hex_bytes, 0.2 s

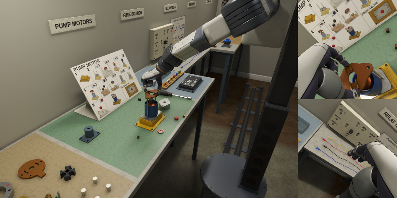R 593 114 1600, 0 100 0, -86 0 51, 96, tips 15 -12 123, 21 106 124, 4 106 125, -13 107 122, -28 104 102. L 15 433 877, -1 100 2, 87 2 -49, 34, tips 15 -13 125, 15 -79 125, 6 -45 63, -10 -42 56, -22 -42 51. Camera 608, 0 48 88, 100 0 0

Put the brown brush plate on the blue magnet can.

8008008008008008000008008008008008008008008008008008008008008008008097FD805800800800CE1800800800800800800800800800800800800800800800
